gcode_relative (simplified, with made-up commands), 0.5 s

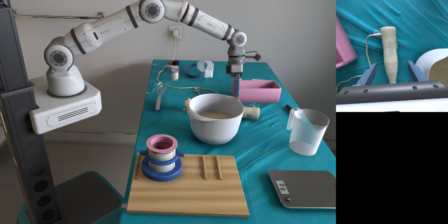R 650 -440 133, -1 -18 -98, -79 -60 11, 77. Base. Camera -373 -1160 701, 57 66 -49, 76 -65 2

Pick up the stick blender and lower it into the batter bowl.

G91 G1 X0.0 Y4.2 Z-43.0 A6.0 B4.4 C-0.6 S74.0
